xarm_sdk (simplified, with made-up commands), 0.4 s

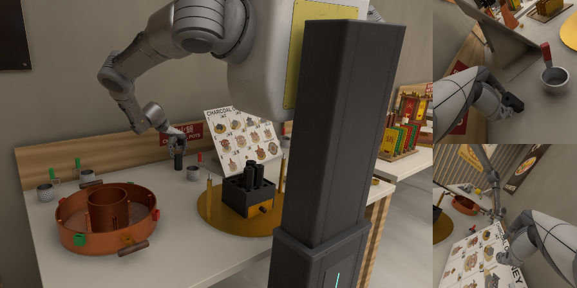R 544 -363 320, 11 41 -91, 24 87 42, 22, tips 14 24 134, 16 77 136, 7 46 80, -11 44 71. L 645 -4 66, 0 0 -100, -8 100 0, 16, tips 15 -27 134, 17 -71 136, 7 -47 79, -11 -43 71. Base. Camera -475 583 577, 77 -54 -34, -57 -82 3
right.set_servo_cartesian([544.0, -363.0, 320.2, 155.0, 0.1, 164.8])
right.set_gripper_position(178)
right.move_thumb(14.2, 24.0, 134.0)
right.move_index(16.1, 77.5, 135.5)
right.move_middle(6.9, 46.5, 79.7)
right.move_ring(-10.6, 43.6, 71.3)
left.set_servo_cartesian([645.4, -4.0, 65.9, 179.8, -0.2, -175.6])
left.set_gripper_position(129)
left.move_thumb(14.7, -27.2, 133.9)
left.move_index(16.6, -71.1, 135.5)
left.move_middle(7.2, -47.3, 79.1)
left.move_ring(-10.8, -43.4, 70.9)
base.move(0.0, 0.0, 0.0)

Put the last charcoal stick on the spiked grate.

right.move_thumb(14.2, 23.5, 133.9)
right.move_index(16.0, 76.4, 135.5)
right.move_middle(6.8, 46.7, 79.1)
right.move_ring(-10.6, 43.1, 70.5)
left.set_servo_cartesian([645.2, -4.5, 73.6, 179.8, -0.3, -175.1])
left.set_gripper_position(0)
left.move_thumb(17.3, -54.2, 126.0)
left.move_index(20.3, -45.3, 126.3)
left.move_middle(7.3, -47.4, 73.2)
left.move_ring(-10.8, -43.4, 65.6)
base.move(-0.2, 0.0, 0.0)
